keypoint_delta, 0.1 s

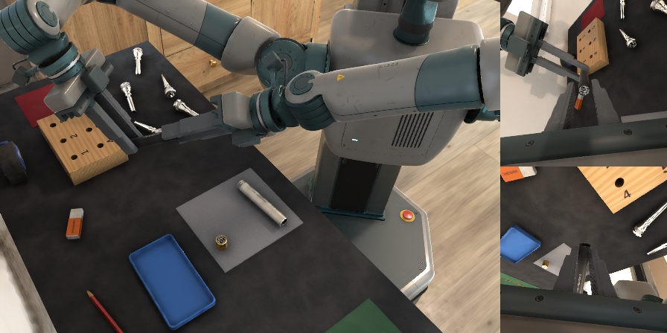R -206 628 602, 48 87 -10, 22 0 98, 19. L -118 584 581, -85 49 20, 52 71 48, 29. Camera 738, 2 75 66, 100 -2 0

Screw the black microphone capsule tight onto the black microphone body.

R500500500504499519496500481 L501500501491479519506520479
